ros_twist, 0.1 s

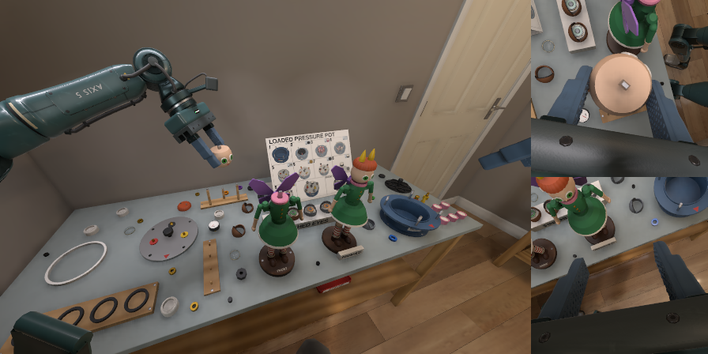R 438 -296 1162, 56 20 -80, 35 -94 0, 65. L 471 217 1096, 4 -52 -85, -100 -6 -1, 53. Base. Camera 116 20 1286, 82 19 -54, 22 -97 0

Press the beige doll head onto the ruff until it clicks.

right_twist: {linear: {x: 0.000, y: 0.000, z: 0.000}, angular: {x: 0.00, y: 0.00, z: 0.00}}
right_gripper: {position: 0.065}
left_twist: {linear: {x: -0.066, y: -0.175, z: 0.027}, angular: {x: 0.05, y: -0.01, z: -0.69}}
left_gripper: {position: 0.043}
cmd_vel: {linear: {x: 0.000, y: 0.000}, angular: {z: 0.00}}
